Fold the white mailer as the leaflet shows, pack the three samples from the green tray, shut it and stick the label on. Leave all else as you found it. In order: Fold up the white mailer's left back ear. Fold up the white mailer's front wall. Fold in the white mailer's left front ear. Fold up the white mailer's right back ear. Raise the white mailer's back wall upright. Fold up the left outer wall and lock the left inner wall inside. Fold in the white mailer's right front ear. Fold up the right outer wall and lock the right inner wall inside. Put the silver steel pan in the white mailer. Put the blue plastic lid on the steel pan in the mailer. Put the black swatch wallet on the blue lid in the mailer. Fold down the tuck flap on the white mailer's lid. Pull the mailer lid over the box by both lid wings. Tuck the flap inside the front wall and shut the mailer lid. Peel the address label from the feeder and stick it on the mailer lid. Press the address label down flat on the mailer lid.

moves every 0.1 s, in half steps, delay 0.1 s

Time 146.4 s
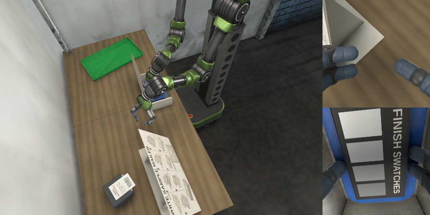C559 R477765451501600497595500533077t500453646i512547647m488547647e519728539 L463736372484575436411518542040t500529630i512472631m488472630e549727450

Rt500497500i500505500
Rt500498500
R502492503m500501500
R502458503t500499500
R505424504i500499500
R504426502
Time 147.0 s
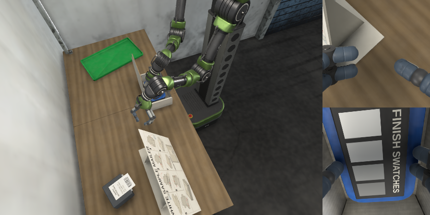C559 R477763452501600497595500532084t500450646i512552647m488550647e519727539 L463736372484575435411518542040t500529630i512472631m488472630e549727450

Ri500498500
R502480503
hold
hold
hold
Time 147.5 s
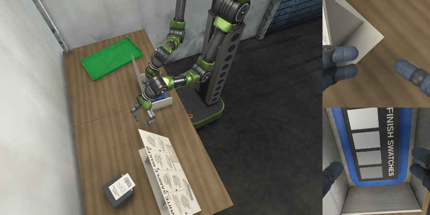C559 R477754452501600497595500533084t500449646i512551647m488550647e518727537 L463736372484575436411518542040t500529630i512472631m488472630e549727450

hold
hold
hold
R500498504
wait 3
R501496502
R501488502e498488497 L502488503e499488498
R501472502e498472497 L502470503e499472498
R501454502e499456498 L502452503e499456498
R502446503e499446498 L501444502e499446498
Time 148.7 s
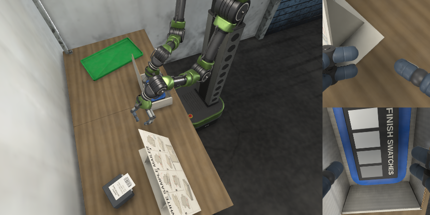C559 R477752452501600497595500532084t500449646i512551647m488550647e518725537 L463735372484575436411518542040t500529630i512472631m488472631e549725450

R502448503e499446498 L501448502e499446498
R502462503e499460498 L501462502e499460498
hold
R499492503
hold
